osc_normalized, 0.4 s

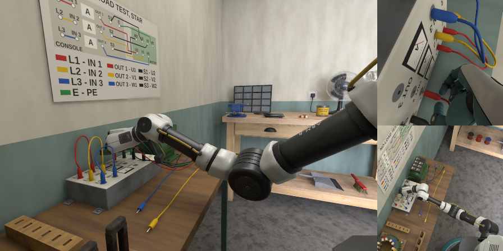R 730 -449 100, 70 -53 -48, 61 79 1, 6, tips 17 32 106, 18 62 109, 6 44 65, -10 42 58, -22 41 52. Base. Camera 291 123 306, 25 -95 -17, -97 -25 -2

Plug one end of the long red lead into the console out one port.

[-0.001, -0.004, 0.048, 0.024, 0.046, 0.000, 1.00, 0.002, 0.019, -0.001, 0.006, -0.047, -0.005, 0.000, -0.003, 0.022, 0.000, -0.003, 0.022, 0.003, -0.003, 0.019, 0.000, 0.000, 0.000]
